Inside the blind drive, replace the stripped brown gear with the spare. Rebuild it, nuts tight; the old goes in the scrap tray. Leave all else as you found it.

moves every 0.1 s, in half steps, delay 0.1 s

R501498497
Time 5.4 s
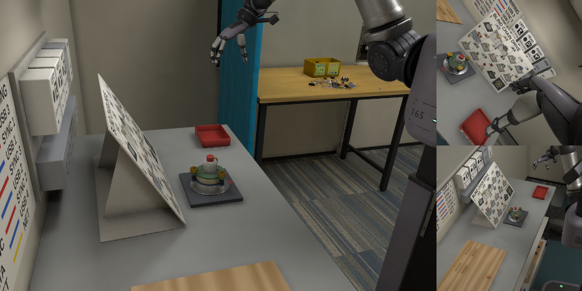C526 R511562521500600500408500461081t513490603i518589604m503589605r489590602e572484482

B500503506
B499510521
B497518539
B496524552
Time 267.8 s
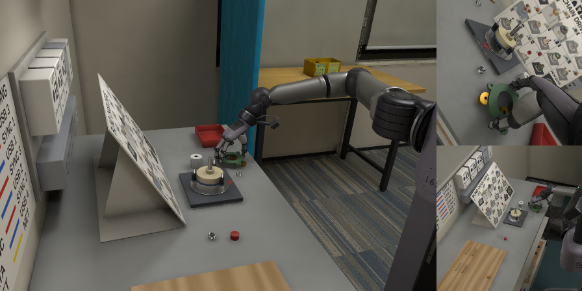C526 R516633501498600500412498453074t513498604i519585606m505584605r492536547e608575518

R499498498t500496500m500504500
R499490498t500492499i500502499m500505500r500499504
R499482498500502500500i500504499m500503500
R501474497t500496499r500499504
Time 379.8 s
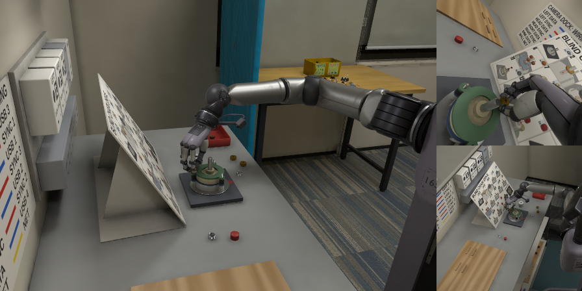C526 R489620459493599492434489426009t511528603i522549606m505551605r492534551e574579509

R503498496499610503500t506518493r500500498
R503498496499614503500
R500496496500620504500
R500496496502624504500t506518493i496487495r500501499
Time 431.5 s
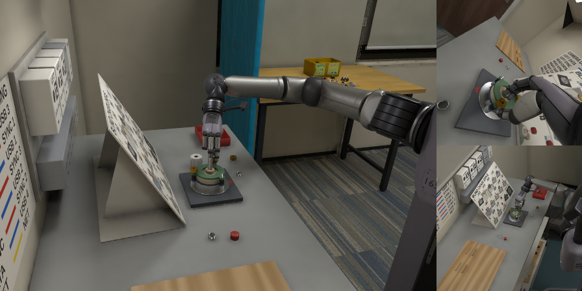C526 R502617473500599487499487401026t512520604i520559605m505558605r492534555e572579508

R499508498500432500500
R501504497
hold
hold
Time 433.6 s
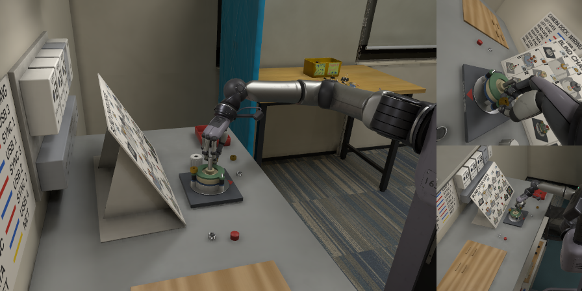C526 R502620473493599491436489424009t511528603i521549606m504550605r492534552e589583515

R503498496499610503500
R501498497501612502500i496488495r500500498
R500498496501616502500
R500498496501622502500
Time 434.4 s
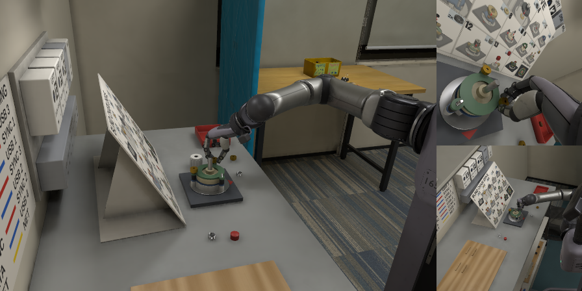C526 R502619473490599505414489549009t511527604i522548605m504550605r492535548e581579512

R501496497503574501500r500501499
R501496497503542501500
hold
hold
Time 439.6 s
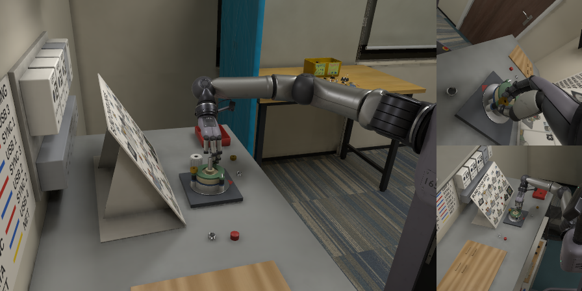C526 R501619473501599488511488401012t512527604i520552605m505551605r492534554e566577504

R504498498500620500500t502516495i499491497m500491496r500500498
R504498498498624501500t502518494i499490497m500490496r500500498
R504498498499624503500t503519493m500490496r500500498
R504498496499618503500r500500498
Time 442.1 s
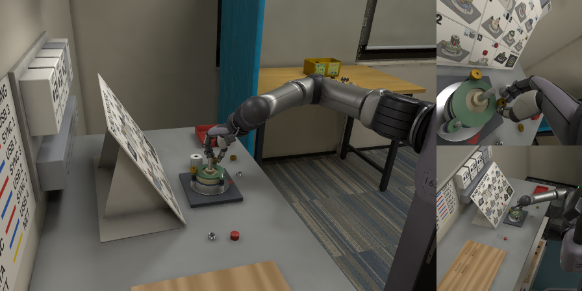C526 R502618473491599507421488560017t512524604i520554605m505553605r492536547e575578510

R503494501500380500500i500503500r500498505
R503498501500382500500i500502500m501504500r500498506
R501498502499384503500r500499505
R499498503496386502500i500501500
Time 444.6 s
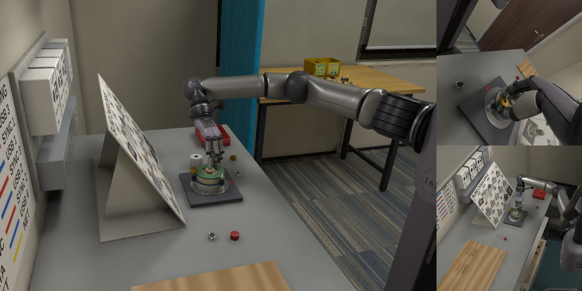C526 R501619473505599489541488410015t512525605i520553605m506552606r492534555e560574499

R502498499500546500500t500501500i499500500m500497499
R504500500500578500500t501510497i499497499m499494497r500500499
R504500500500602500500t502518494i499494498m499490496r500500498
R504498500500620500500t503522491i499491496m499487494
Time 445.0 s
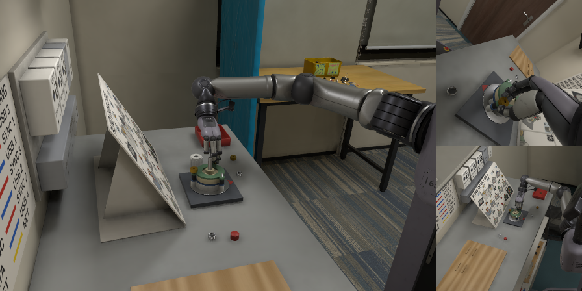C526 R501620473502599489512488401013t512526604i520552605m505552606r492534555e566577504

R504498498498624501500t503521492r500500498
R504498498499626503500t503519493i498491497r500500498
R504496496499624503500r500500498
R503496496499620503500r500500498
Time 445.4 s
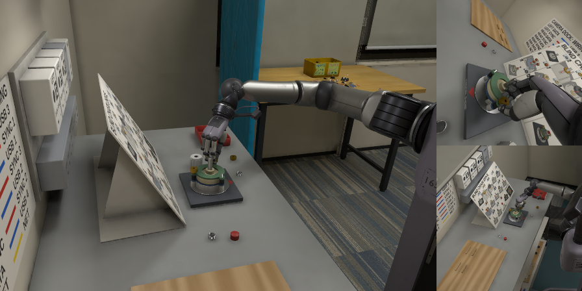C526 R502620473494599491442489419010t512528604i520551605m505551606r492534552e585584513

R503496496499614503500r500500498
R502498495498610501500e519486506
R502498495499610503500r500500498
R500496496499616503500
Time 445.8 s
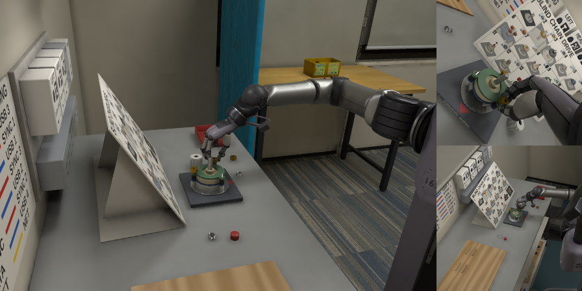C526 R502620473489599497404489473010t512528604i520551605m505550606r492534550e595582516

R500496496501620502500
R497496495501624502500r500501499
R497496495501626502500
R498496496501618502500
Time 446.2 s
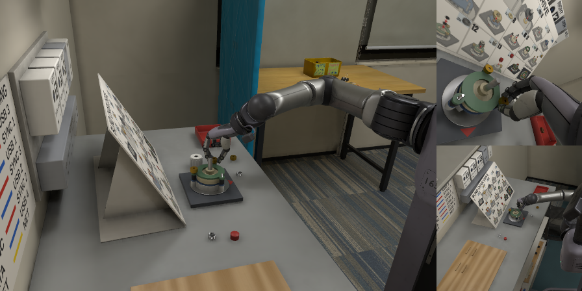C526 R502620473490599504410489542011t512528604i520551605m505550606r492534548e585580514

R498496496503602501500
R499496498503574501500r500501499
R499496498502542499500
hold
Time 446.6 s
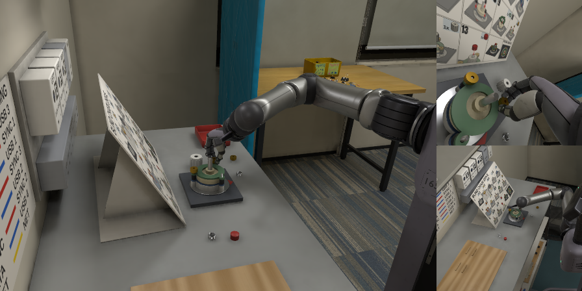C526 R502620472493599510446488584011t511527604i520550605m505550606r492535548e569577506

hold
Rt505520493
R502496499502500499500
hold
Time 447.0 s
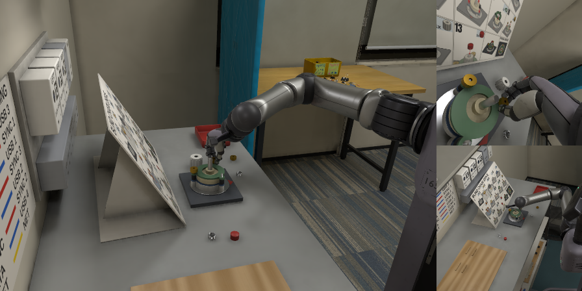C526 R502620472493599510450488586011t511527604i520550605m505550606r492536547e567577505

hold
Rt502511497i499496499m500495498
R499496498500494500500t499500500i500499500m500501500
R500492500500472500500t500499500i500501500m500502500
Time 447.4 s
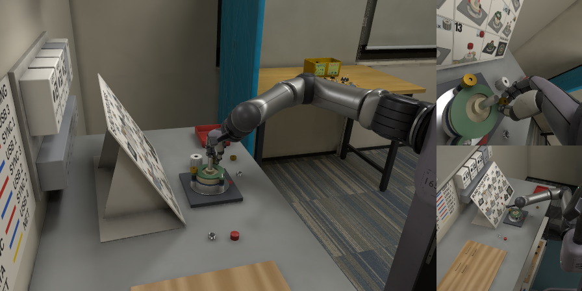C526 R502619473494599511450488586012t512526604i520551605m505550606r492536547e567577505

R502488499500444500500t500498500i500503500m500502500
R503486501500414500500t500497500i500504500m500503500
R505486502500396500500t500495499i500506500m500507499r500499502
R504490503500384500500r500499504
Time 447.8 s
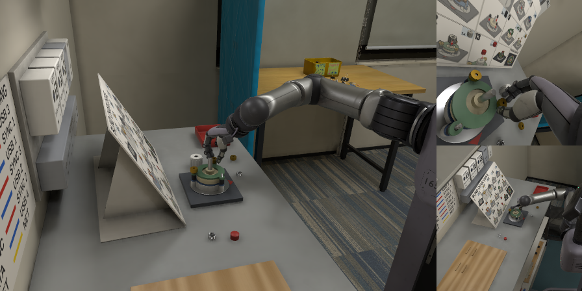C526 R501618473491599507423488563019t512523605i520554605m505554606r492536547e574578509

R503492501500380500500t501497500r500499504
R503496501500380500500t501499500i500502500m500501500r500499505
R501498502499380503500r500499504
R499498503499382503500r500500503
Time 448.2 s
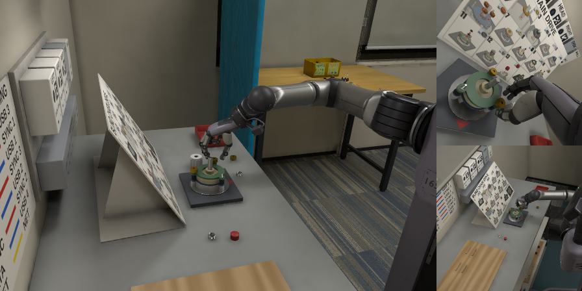C526 R502617473489599500401489498027t512519604i520558605m505559605r492534553e590583515

R498498501496384502500r500500502
R496496502496384502500
R497498499498382501500
R497498499498380501500
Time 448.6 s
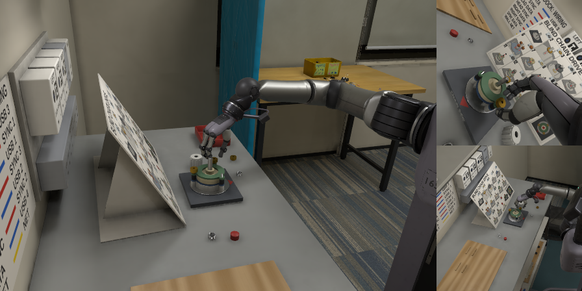C526 R502617473492599492425489435027t512520604i520559605m505559605r492534555e593584516

R498498496498378501500
R496500497498378501500
R496504497499380503500
R498508496499392503500
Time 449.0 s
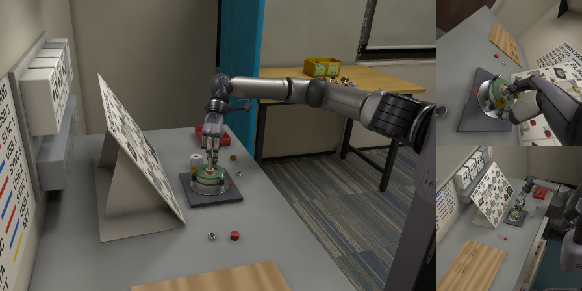C526 R502617473499599488487488402027t512519604i520559605m505559605r492534555e578582511

R498510496498406501500
R501508497500438500500
R501504497502468499500
hold
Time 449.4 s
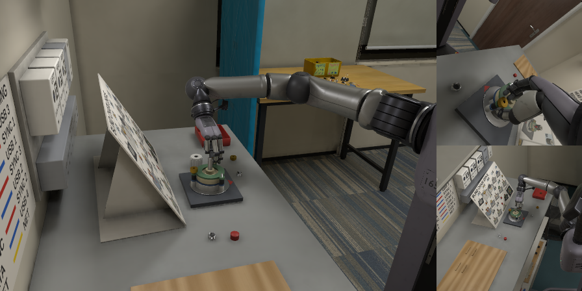C526 R501619473505599488536487408027t512519604i520559605m505559605r492534555e562575501

hold
hold
R500500500t500502500i500497500m500497500
Rt500504500i500496500m500495500
R502500499500502500500i500496500
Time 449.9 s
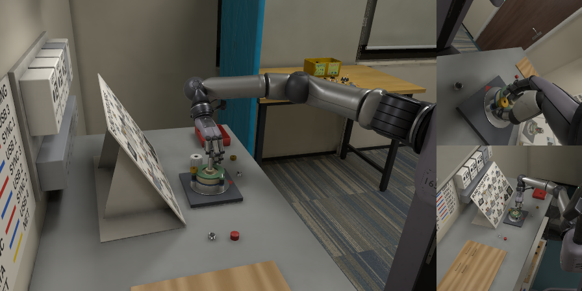C526 R501619473505599489538488408026t512520604i520558605m505558605r492534555e561575499

Rt500503500i500495500m500495500
R502500499498504501500t500503500i500495500m500495500
R502498499500508500500t500503500i500495500m500495500
R502498499500524500500t500503500i499500500m501500500
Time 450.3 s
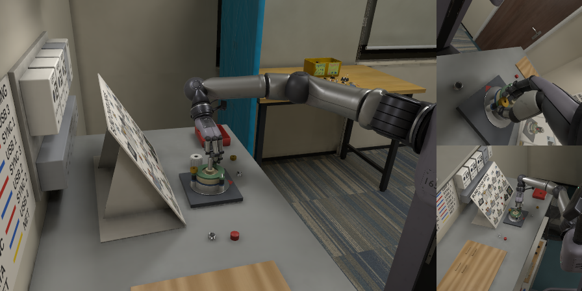C526 R501619473505599488537487408016t513524604i520553605m505552605r492534555e561575500

R503498501500546500500t500501501i500501500m500501500
R503500501501576502500t501506499i499495499m500495498
R504500500500600500500t502514495i499490497m499490496r500500498
R504498498500616500500t503519492i498487495m499487494
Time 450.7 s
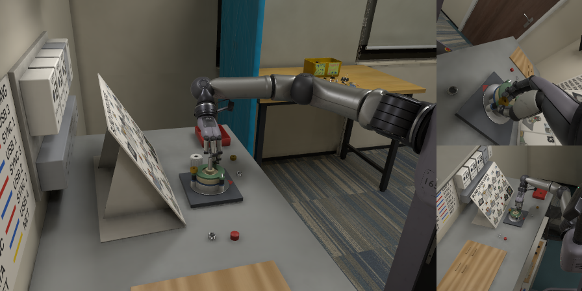C526 R501620473502599488515488402014t512526605i520553606m505552606r492534555e567578505

R504498498498622501500i498488496m499489495r500500497
R504496498499624503500t503519493i498488496m500489495
R504496498499622503500r500500498
R504496498499616503500r500500498
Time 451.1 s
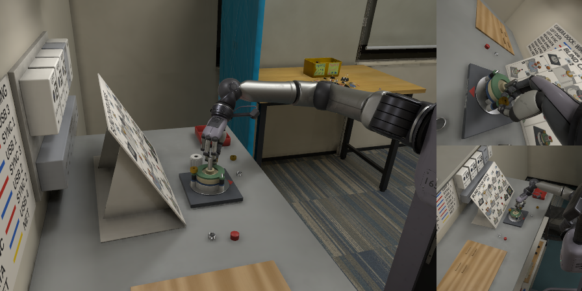C526 R501620473494599490448489416011t512527604i521551605m505550605r492534552e586584514

R504498496498610501500
R504498496500610500500r500500498e516488505
R504498494500612500500
R502496495501618502500t504519493m499488495r500500498
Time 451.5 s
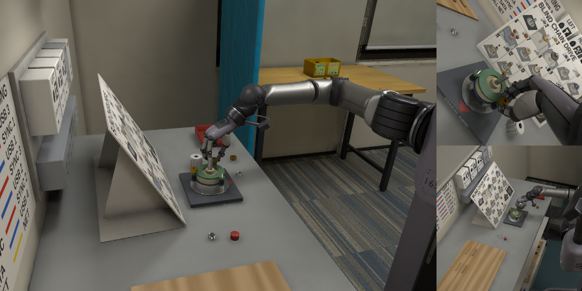C526 R502620473490599496406489467011t511527604i521550605m506550605r492534550e595582516

R500496496502620504500
R500496496502622504500
R500496496501624502500t505519493r500501499
R500496496503614501500
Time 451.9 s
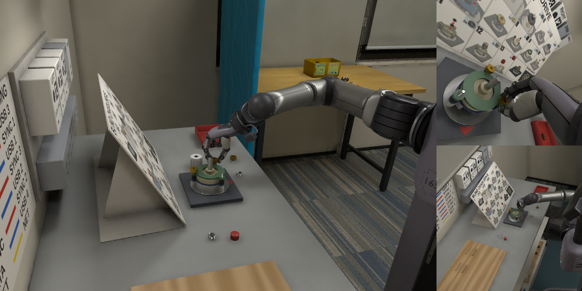C526 R502620473489599504407489535011t512527604i521550605m506550606r492534548e585581514

R498496496503598501500
R498496496504568500500
R500496496503538501500r499501499
hold
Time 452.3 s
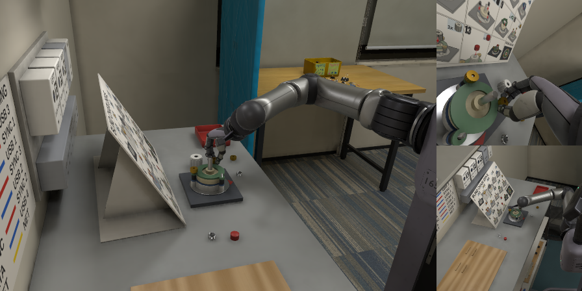C526 R502620473493599509443488581011t512526604i521550605m506549606r492535548e569577506

hold
hold
Rt505520493m498490495
Rt503510497i498495498m499495497
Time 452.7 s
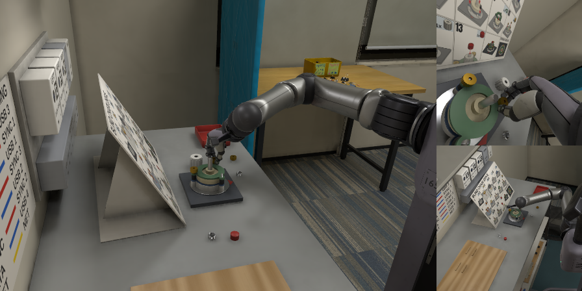C526 R502620473493599510449488585011t512526604i521550605m506549606r491536547e567577505

R499496498502494499500t500499500i500501500m501500500
R501492497502472499500t500498500i500501500m501502500
R502488499500444500500t500497500i500502500m501503500
R502484499500416500500t500497500i500503500m500504500
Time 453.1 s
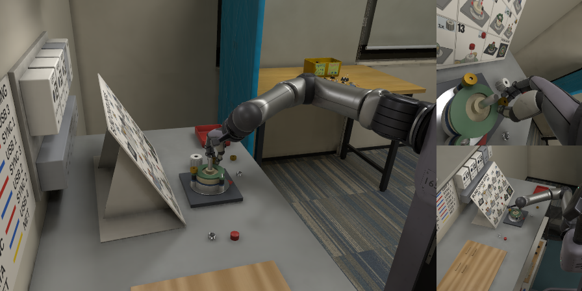C526 R502619473493599511445487582015t512524604i521552606m506551606r491536547e568577506

R503484501500396500500t500494500i500507500m500508499r500499502
R503488501500384500500t500497500r501498505
R503494501500380500500i499504500m499504500r501498505
R503498501500380500500m499501500r500499505
